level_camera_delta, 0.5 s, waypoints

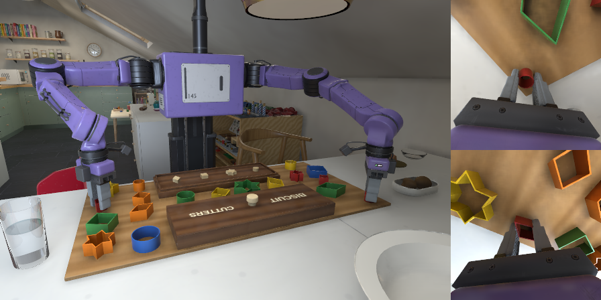R -339 336 651, 0 100 1, 86 0 -51, 29. L 434 337 713, 0 100 0, 40 0 92, 29. Base. Camera 366, 0 27 96, 100 -1 0

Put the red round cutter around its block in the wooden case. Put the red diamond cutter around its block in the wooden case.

R501472500500499500495 L494459504500503500495 B500500500
